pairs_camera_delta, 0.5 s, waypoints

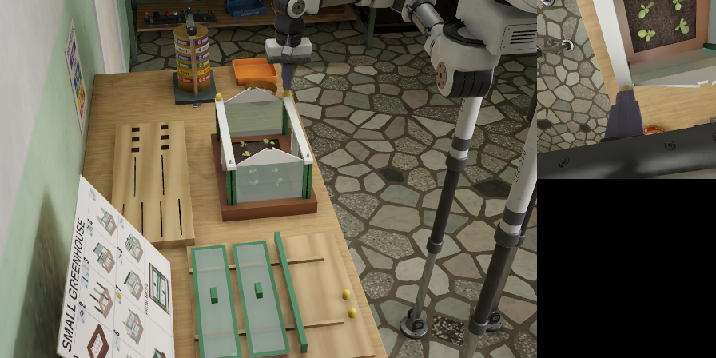R 48 -249 1677, -2 79 61, -99 8 -13, 0. Base. Camera 1013, 1 -79 -61

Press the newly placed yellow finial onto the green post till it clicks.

position x=+0 y=+13 z=+10 rotation rx=-0.3 ry=+0.1 rz=-0.1
